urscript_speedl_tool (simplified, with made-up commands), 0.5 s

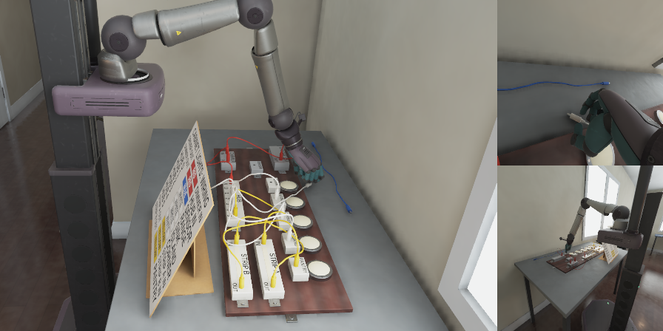R 231 685 1245, 0 98 19, 84 10 -53, 9, tips 18 30 106, 18 64 108, 6 44 74, -10 40 66, -21 39 60. Base. Camera 1510, 3 46 89, 100 -6 0

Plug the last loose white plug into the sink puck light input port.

speedl(in_tool([-0.010, 0.016, 0.034, -0.04, 0.26, -0.02]), a=5)
rq_move(244)
set_thumb([0.000, 0.010, 0.000])
set_index([0.003, -0.009, 0.000])
set_middle([0.000, 0.000, 0.000])
set_ring([0.000, 0.000, 0.000])
set_little([0.000, 0.000, 0.000])
set_base([0.000, 0.000, 0.000])
